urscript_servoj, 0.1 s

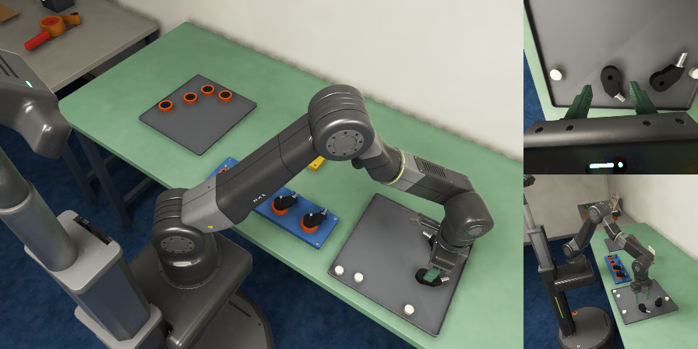R joints 53 54 65 0 61 30, 379 -528 74, 0 0 -100, 99 12 0, 57. Torso joints 498. Base. Camera -233 -420 982, 52 35 -78, 57 -82 1
servoj([0.9184, 0.9371, 1.1278, -0.0046, 1.0723, 0.5312])
rq_move(123)
set_torso([0.498])
set_base([0.000, 0.000, 0.0000])

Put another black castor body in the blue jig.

servoj([0.9183, 0.9568, 1.1344, -0.0046, 1.0470, 0.5270])
set_base([0.000, 0.000, 0.0001])
